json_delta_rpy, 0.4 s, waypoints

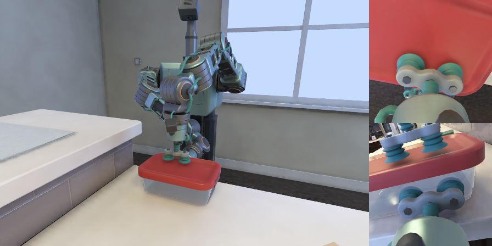R 678 191 28, 100 0 -1, 0 -100 0, 0. L 706 198 73, 0 0 -100, 0 -100 0, 0. Camera 1228 422 331, -90 -35 -26, -36 93 1

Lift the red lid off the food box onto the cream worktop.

{"right": {"position": {"x": -0.2, "y": 0.4, "z": -0.7}, "rotation": {"roll": 0.0, "pitch": 0.7, "yaw": 0.6}}, "left": {"position": {"x": -0.2, "y": 0.1, "z": -5.1}}}
